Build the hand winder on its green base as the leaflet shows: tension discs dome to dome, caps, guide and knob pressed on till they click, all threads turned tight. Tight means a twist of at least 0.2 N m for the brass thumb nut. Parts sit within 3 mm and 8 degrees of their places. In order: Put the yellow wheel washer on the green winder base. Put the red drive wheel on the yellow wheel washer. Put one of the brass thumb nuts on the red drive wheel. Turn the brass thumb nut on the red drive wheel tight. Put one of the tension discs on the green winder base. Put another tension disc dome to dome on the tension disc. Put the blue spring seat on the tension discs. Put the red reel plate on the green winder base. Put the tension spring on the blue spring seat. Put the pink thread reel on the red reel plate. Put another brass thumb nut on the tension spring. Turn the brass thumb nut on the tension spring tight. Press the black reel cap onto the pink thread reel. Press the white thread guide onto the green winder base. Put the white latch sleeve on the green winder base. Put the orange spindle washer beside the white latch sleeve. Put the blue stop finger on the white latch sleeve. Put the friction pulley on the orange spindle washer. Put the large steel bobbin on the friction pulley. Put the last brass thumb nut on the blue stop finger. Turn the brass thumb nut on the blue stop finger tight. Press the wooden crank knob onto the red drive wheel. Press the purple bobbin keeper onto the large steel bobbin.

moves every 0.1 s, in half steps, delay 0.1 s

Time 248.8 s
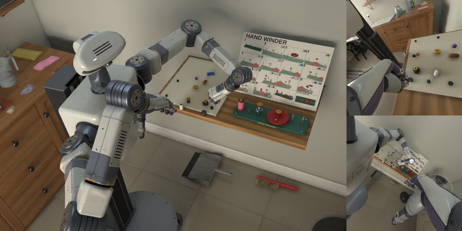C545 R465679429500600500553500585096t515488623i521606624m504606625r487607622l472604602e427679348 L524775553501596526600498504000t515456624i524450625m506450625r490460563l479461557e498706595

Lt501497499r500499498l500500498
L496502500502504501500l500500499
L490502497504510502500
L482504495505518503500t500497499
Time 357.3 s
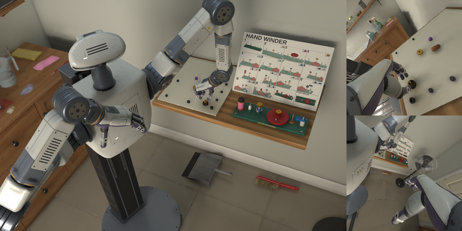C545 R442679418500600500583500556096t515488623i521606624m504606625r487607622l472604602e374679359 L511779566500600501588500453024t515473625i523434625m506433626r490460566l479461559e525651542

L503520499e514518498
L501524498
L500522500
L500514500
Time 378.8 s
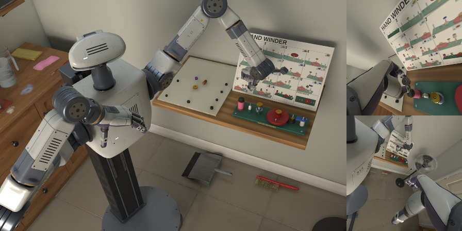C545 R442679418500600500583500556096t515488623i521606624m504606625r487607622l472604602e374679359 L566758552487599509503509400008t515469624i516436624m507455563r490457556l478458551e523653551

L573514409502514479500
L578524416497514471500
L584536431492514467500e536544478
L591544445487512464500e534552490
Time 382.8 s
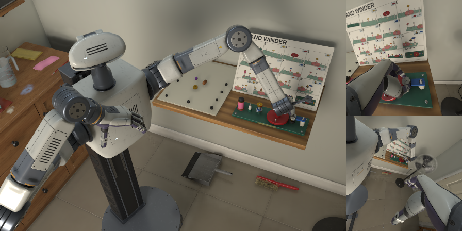C545 R442679418500600500583500556096t515488623i521606624m504606625r487607622l472604602e374679359 L608780524537593501492504400007t516468624i516437625m507455563r490457556l478458551e543676529

Lt500497499i500503499
Lt500501500i500499500
L500500500t500503500i500497500
Lt500504500i500495500
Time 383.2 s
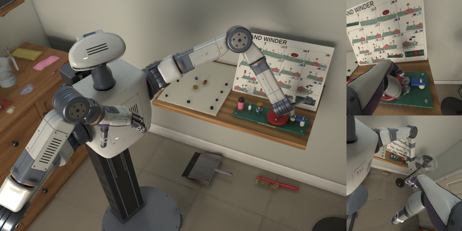C545 R442679418500600500583500556096t515488623i521606624m504606625r487607622l472604602e374679359 L608780524537593501492504400008t515469624i516436625m507455563r490457556l478458551e543676529

Lt500506500i500494500m500501505r500502503l500501503
Lm500501506r500503504
Li499498500m500500506r500501505l501502506
Lm500500506r500501503l501501503
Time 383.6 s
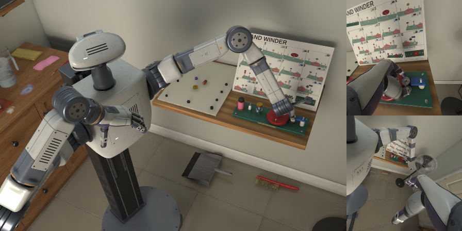C545 R442679418500600500583500556096t515488623i521606624m504606625r487607622l472604602e374679359 L608781524537593501492504400017t515475624i516430625m507456567r490459558l478459553e543677529

Lm500500505l500500502
Lm500500502r500500502l500500502
Lm499500502r500500502
Lr500500502
Lr500500502l500500502
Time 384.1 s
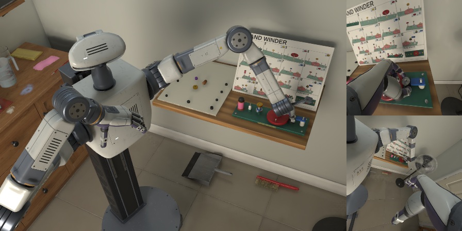C545 R442679418500600500583500556096t515488623i521606624m504606625r487607622l472604602e374679359 L608780524537593501492504400018t515476624i515429625m506456573r490460563l478461558e543677529

L500492500m500500501r500500502
L500478500r500500502
L500468500l501500501e491476504
L499466502
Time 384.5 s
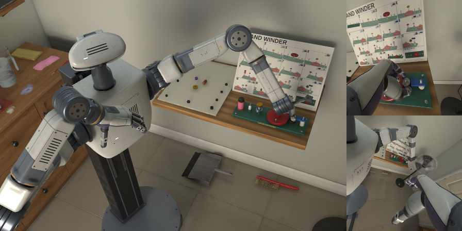C545 R442679418500600500583500556096t515488623i521606624m504606625r487607622l472604602e374679359 L608778524537593501492504400018t515476624i515429625m506457574r490460565l478461559e542675530

L500474500
L500486500
hold
hold
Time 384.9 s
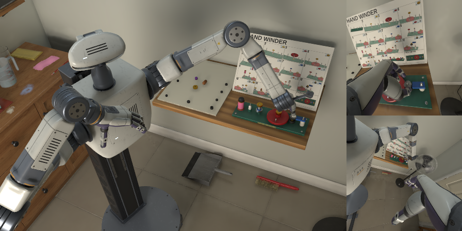C545 R442679418500600500583500556096t515488623i521606624m504606625r487607622l472604602e374679359 L608773524537593501492504400018t515476624i515429625m506457574r490460566l479461560e541672531

hold
Lt500501500
Lt500505501i501495501m500500504
Lt500515502i502486502m499496521
Lt500527501i505475501m498475542
Lt500528499i505472498m498452544
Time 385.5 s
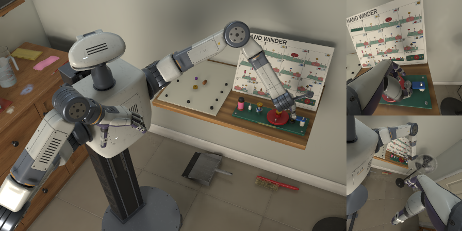C545 R442679418500600500583500556096t515488623i521606624m504606625r487607622l472604602e374679359 L608774524537593501492504400032t515485625i516419627m505456588r490460566l479461560e541672530

Lt500522497i506480497m501443528
Li505490498m502464509
Lm502480501
Li501499500
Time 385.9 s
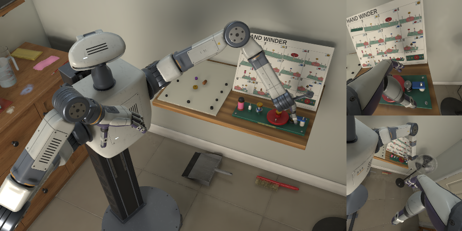C545 R442679418500600500583500556096t515488623i521606624m504606625r487607622l472604602e374679359 L608774524537593501492504400096t515511623i523394624m506399625r490460566l479461560e541672530

hold
hold
L500498500
L496496503
L480486512500496504500
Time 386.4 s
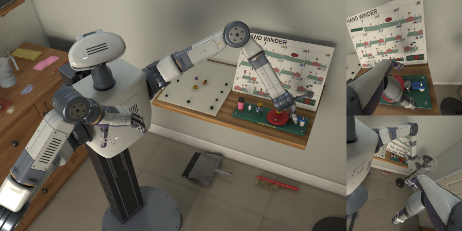C545 R442679418500600500583500556096t515488623i521606624m504606625r487607622l472604602e374679359 L608773524537593501492504400096t515512623i524394624m506394626r490460566l479461560e541672530

L466474523497492510500
L458456530496488521500
L457442532495486531500t500490501i500505501m500506499
L461440532494488539500t500483501i500512501m500512499
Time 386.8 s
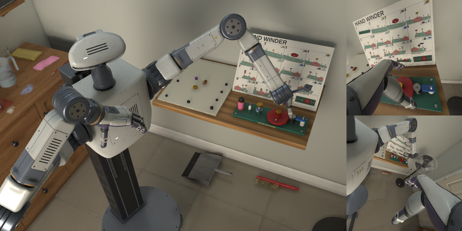C545 R442679418500600500583500556096t515488623i521606624m504606625r487607622l472604602e374679359 L601767528528596501498502400096t515512623i524394624m506394626r490460566l479461560e538668537

L464448536494492544500t500484501i500513501m500512500
L464456545494496544500t500487500i500511500m500513500
L460462553495500545500t500486500i500511500m500513500
L450468564498502544500t500486500i500511500m500512500e477494540
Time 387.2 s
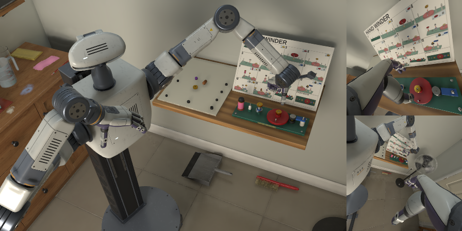C545 R442679418500600500583500556096t515488623i521606624m504606625r487607622l472604602e374679359 L592757536500600498503498400068t515493624i524410626m506410625r490460566l479461560e533665547

L441472573499504542500t500487500i500511500m500512500e475492541
L431480579501506538500t500496500i500511500m500512500e468490546
L424484585502508537500t500498500i500510500m500506500e463486546
L420490587503508530500t500499500i500506500m500505500e460480540
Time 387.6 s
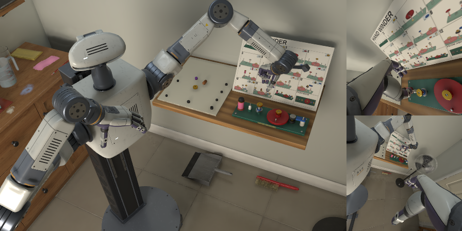C545 R442679418500600500583500556096t515488623i521606624m504606625r487607622l472604602e374679359 L579752550473596497500497400040t515480624i524424626m506425625r490460566l479461560e528664556

L419494585503508524500t500498500i500503500m500503500e456472534
L416500581506506519500i500502500m500502500e455468527
L415502580505506516500t501494499i500505499m500503499r500500498l500500498e453466521
L412506581505504512500t500498500i500502500m500501500r499500500l500501500e451462518
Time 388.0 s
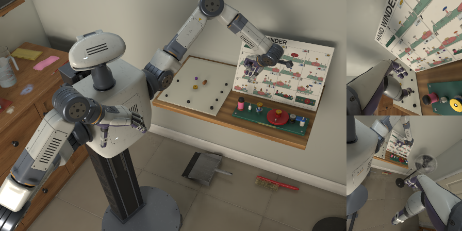C545 R442679418500600500583500556096t515488623i521606624m504606625r487607622l472604602e374679359 L560751569457590502495499400033t515478624i524430625m506429625r490460566l479461559e517657564

L408508579506502505500i500499500r500500501
L406512576506500501500t500502501m500499501r500500501l500500501
L404516570504498496500t500501500
L401522567505496491500
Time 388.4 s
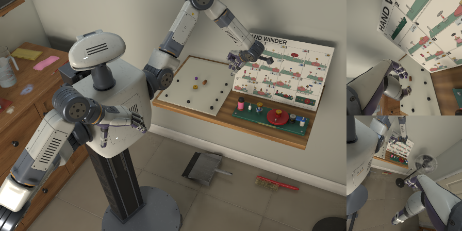C545 R442679418500600500583500556096t515488623i521606624m504606625r487607622l472604602e374679359 L544753583455589505494502400033t515477625i524429625m506429625r490460566l479461560e509651567

L401528562505492485500
L401536553505486478500
L399542545504480470500
L410546528503478468500
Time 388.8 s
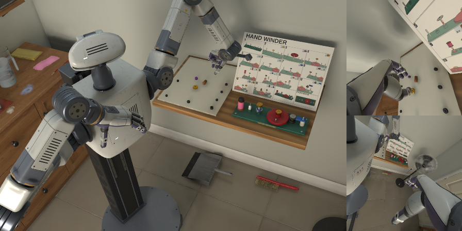C545 R442679418500600500583500556096t515488623i521606624m504606625r487607622l472604602e374679359 L523761595468595504504505400033t515477624i524429625m506429625r490460566l479461560e497645569

L423548515501474467500
L437552504501472467500
L445554497502470470500
L448558496502470474500
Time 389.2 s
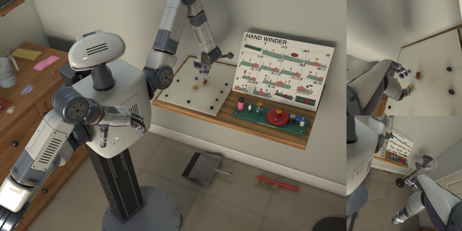C545 R442679418500600500583500556096t515488623i521606624m504606625r487607622l472604602e374679359 L511770597487599501520503402033t515477624i524429625m506429625r490460566l479461560e494645571

L452558498501472480500
L458550503500480487500e482546549
L467540508501486494500e463544555
L479522505e467530539
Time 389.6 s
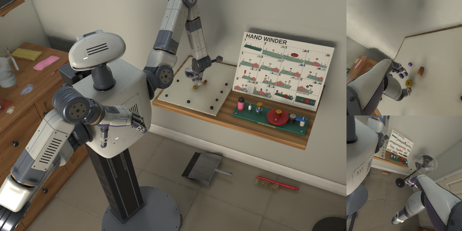C545 R442679418500600500583500556096t515488623i521606624m504606625r487607622l472604602e374679359 L502780597500600500536500407033t515477624i524429625m506429625r490460566l479461560e493653579

L491508504500498500500
hold
hold
hold
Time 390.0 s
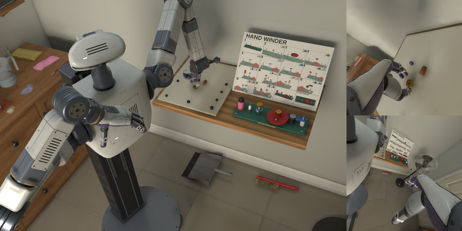C545 R442679418500600500583500556096t515488623i521606624m504606625r487607622l472604602e374679359 L501782598500600500538500407033t515477624i524429625m506429625r490460566l479461560e489656584

L500500500
hold
hold
hold
L500510500e494512512
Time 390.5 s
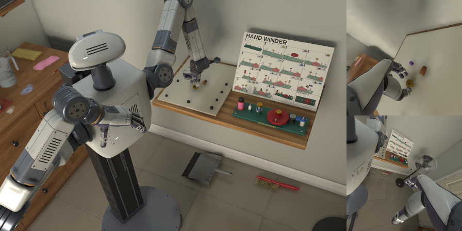C545 R442679418500600500583500556096t515488623i521606624m504606625r487607622l472604602e374679359 L501782598500600500538500407033t515477624i524429625m506429625r490460566l479461560e489656584

L499518502e486526522
L499524502e486532527
L502522501e489530521
L501516498e495522515
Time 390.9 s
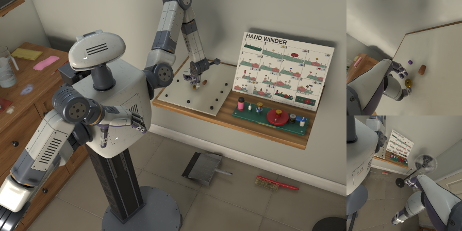C545 R442679418500600500583500556096t515488623i521606624m504606625r487607622l472604602e374679359 L501785598500600500538500407033t515477624i524429625m506429625r490460566l479461560e487660587

L501510498e495514509
hold
hold
hold
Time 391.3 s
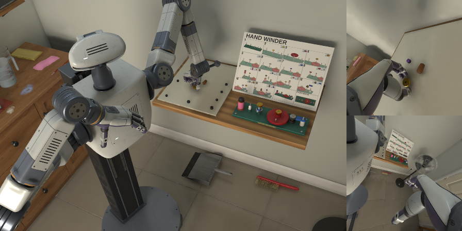C545 R442679418500600500583500556096t515488623i521606624m504606625r487607622l472604602e374679359 L501787598500600500538500407033t515477624i524429625m506429625r490460566l479461560e486663590

Lt500495500i500505500m500505500
hold
Li500505500m500505500
Lt500496500i500505500m500505500
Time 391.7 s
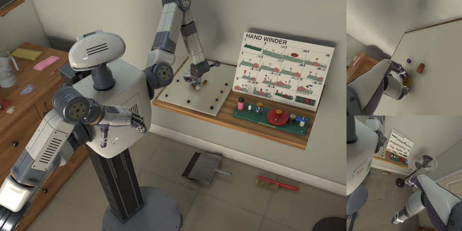C545 R442679418500600500583500556096t515488623i521606624m504606625r487607622l472604602e374679359 L501787598500600500538500407025t515473624i524433625m506433625r490460566l479461560e486663590

Li500505500m500505500
Lt500501500i500506500m500506500
Lt500497499i500502499m500502499
Lt501491498i499503499m500503498r500500498l500500498
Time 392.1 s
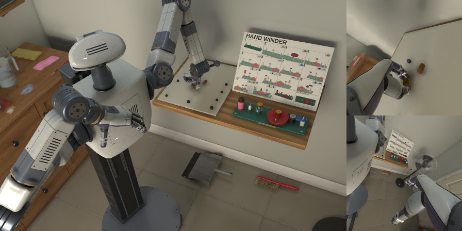C545 R442679418500600500583500556096t515488623i521606624m504606625r487607622l472604602e374679359 L501787598500600500538500407021t515474625i524438626m506438626r490460566l479461560e486663590

Lt501484496i499504498m500504497r500500497l501500497
Lt501484496i499506498r500500497
Li499508498m500506498r500500497l501499497
Lm500507498r500500497
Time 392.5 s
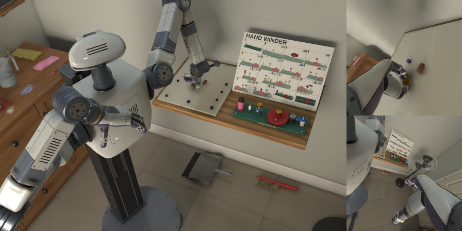C545 R442679418500600500583500556096t515488623i521606624m504606625r487607622l472604602e374679359 L501787598500600500538500407018t516470624i524437625m506437625r490460563l479461557e486663590

Lr500500497l500500498
Lr500500497l500500498
hold
L500498500r500499497l500499498
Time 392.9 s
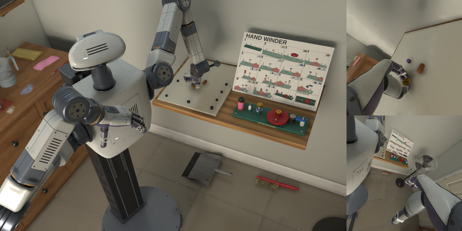C545 R442679418500600500583500556096t515488623i521606624m504606625r487607622l472604602e374679359 L501787598500600500538500407018t516471624i524437626m506437625r490460559l479460554e486663590

L500488500
L503476499
L519468489500502504500r499499499l500499498
L539468477501504512500
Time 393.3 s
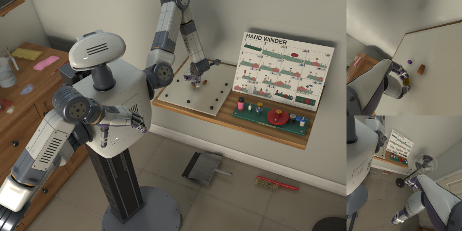C545 R442679418500600500583500556096t515488623i521606624m504606625r487607622l472604602e374679359 L501784598500600500538500407018t516471624i524437626m506437625r490459557l479459552e485661589

L565470465502506523500
L581472460503508533500r500499499e560522492
L589476457502510541500e570538495
L586478458499510542500e572548496
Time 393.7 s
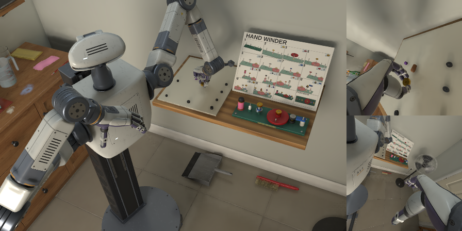C545 R442679418500600500583500556096t515488623i521606624m504606625r487607622l472604602e374679359 L513778591483598502533508406018t516471624i524437626m506437625r490458556l478458551e492661586

L588478455495512540500e568554494
L591472448493516537500e564556492
L595466440488520528500e550552494
L593460435484526519500
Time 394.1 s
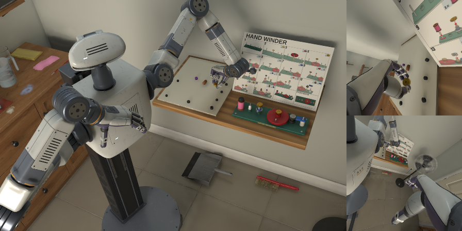C545 R442679418500600500583500556096t515488623i521606624m504606625r487607622l472604602e374679359 L530773581458591502521512403018t516471624i524437626m506437625r490458556l478458551e505671585

L588460432479530507500
L583458430477532497500
L576460429474530489500
L571464431474530485500
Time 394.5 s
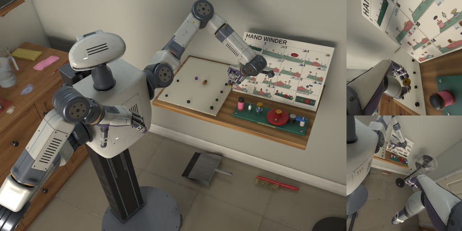C545 R442679418500600500583500556096t515488623i521606624m504606625r487607622l472604602e374679359 L547764568454589498501498400018t516471624i524437626m506437625r490458556l478458551e511678584

L569466430474528480500
L570468428475526478500
L575472423473524478500
L580478422474522476500
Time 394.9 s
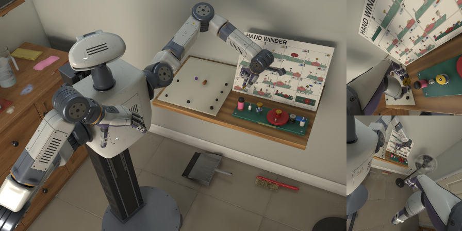C545 R442679418500600500583500556096t515488623i521606624m504606625r487607622l472604602e374679359 L561758553465593490481482403018t516471624i524437626m506437625r490458556l478458551e512682584

L583486421479518476500
L586492423484512474500
L590502424492504476500
L592512430499496475500
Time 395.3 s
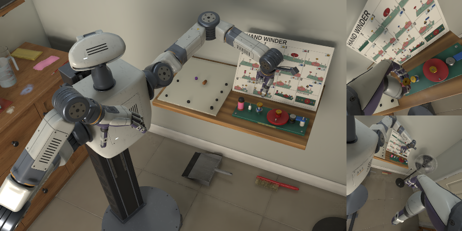C545 R442679418500600500583500556096t515488623i521606624m504606625r487607622l472604602e374679359 L578755537478596481467474409018t516471624i524437626m506437625r490458556l478458551e519691582

L594524438510488476500
L596534443516480477500e567624406
L591542452524474483500e565608385
L588546459527470487500e559578375
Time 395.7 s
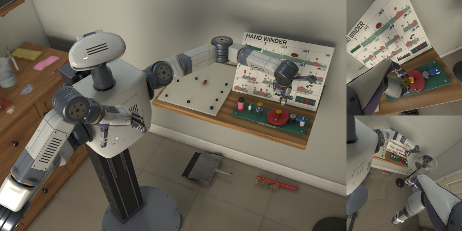C545 R442679418500600500583500556096t515488623i521606624m504606625r487607622l472604602e374679359 L598760525494599486472484405018t516471624i524437626m506437625r490458556l478458551e532714569

L582548465527472491500e548554374
L577546472523476494500e541532375
L562538480517484497500
L544530489510492498500
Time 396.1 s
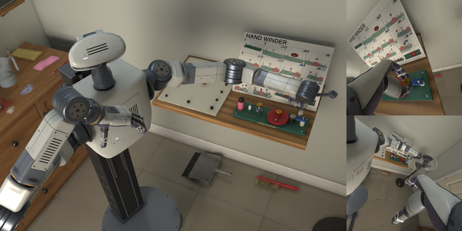C545 R442679418500600500583500556096t515488623i521606624m504606625r487607622l472604602e374679359 L614769519499600501489501401018t516471624i524437626m506437625r490458556l478458551e542726544

L524518497
hold
hold
L500498500501500498500
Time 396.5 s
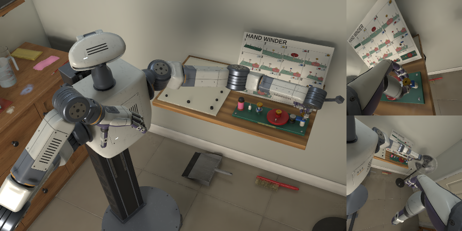C545 R442679418500600500583500556096t515488623i521606624m504606625r487607622l472604602e374679359 L618772518500600504491504401018t516471624i524437626m506437625r490458556l478458551e544727534

hold
hold
L500500500
hold
L501502503496500500500
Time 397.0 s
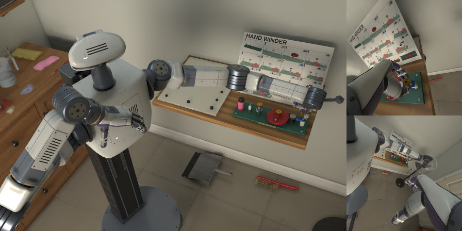C545 R442679418500600500583500556096t515488623i521606624m504606625r487607622l472604602e374679359 L618772518500600504491504401018t516471624i524437626m506437625r490458556l478458551e544727534

L503504504493500501500
L504506502494500499500
L500506500
L500508500
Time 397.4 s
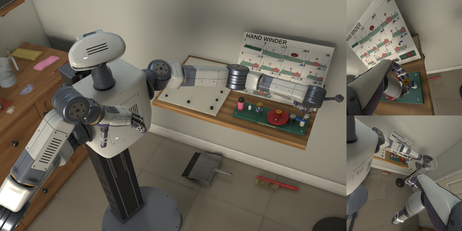C545 R442679418500600500583500556096t515488623i521606624m504606625r487607622l472604602e374679359 L619773518500600500491501400018t516471624i524437626m506437625r490458556l478458551e544727535

L500508500
L500508500
L500506500
L500508500
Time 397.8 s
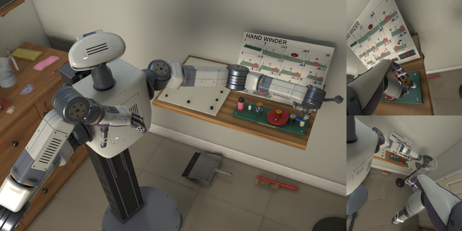C545 R442679418500600500583500556096t515488623i521606624m504606625r487607622l472604602e374679359 L618775518501600500491500400018t516471624i524437626m506437625r490458556l478458551e544727535

L500508500
L500506500
L500504500
hold
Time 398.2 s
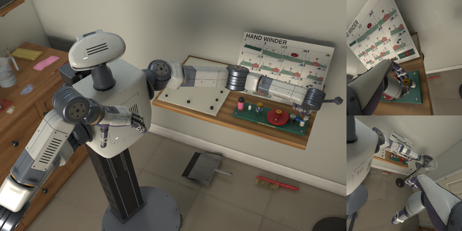C545 R442679418500600500583500556096t515488623i521606624m504606625r487607622l472604602e374679359 L618776518501600500491501400018t516471624i524438626m506437625r490458556l478458551e544728535

hold
L502502501499508502500
L500502500499522502500
L502502501500556500500
L501502503500592500500
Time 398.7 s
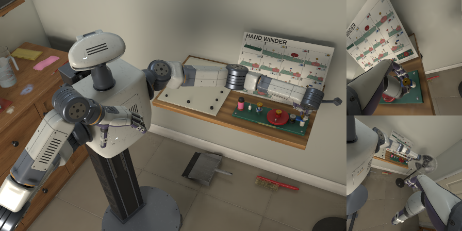C545 R442679418500600500583500556096t515488623i521606624m504606625r487607622l472604602e374679359 L618776518500600500481500402018t516471624i524438626m506437625r490458556l478458551e543728536

L501502503500614500500
L499502502500620500500e460448619
L500502500500620500500
L500502500499618502500
